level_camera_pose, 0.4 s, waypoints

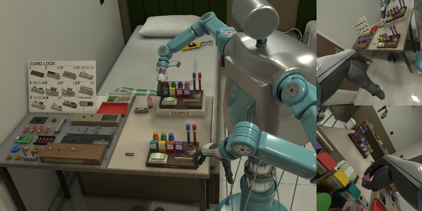R -74 928 1507, -25 96 -14, -9 -17 -98, 15, tips 15 30 124, 24 59 126, 6 61 125. L 107 753 737, -1 100 0, 72 1 -69, 96, tips 15 12 123, 21 -106 124, 4 -106 125. Base. Camera 1854, -5 55 83, 100 9 0
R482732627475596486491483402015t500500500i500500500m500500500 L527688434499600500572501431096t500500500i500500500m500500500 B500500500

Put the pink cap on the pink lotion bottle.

R468736640468594488477480405001t501506498i499496499m500497499
